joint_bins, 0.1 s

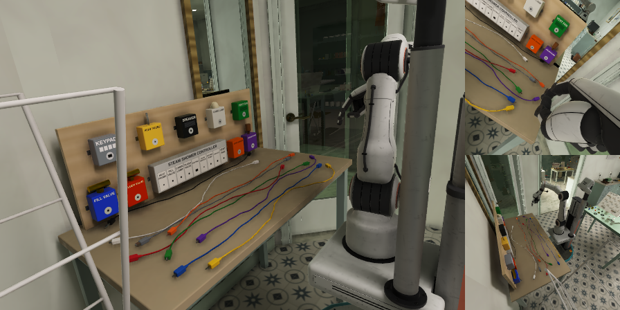R joints 85 1 94 6 100 -119, 235 -433 195, 0 0 -100, 100 0 0, 0, tips 47 111 134, 41 156 172, 7 57 91, -14 53 83, -31 53 78. Torso joints 328. Base. Camera -161 821 485, 65 -70 -30, -75 -65 -10

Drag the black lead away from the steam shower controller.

128 128 128 128 128 128 0 128 128 128 128 128 128 128 128 128 128 128 128 128 128 128 129 128 128 128
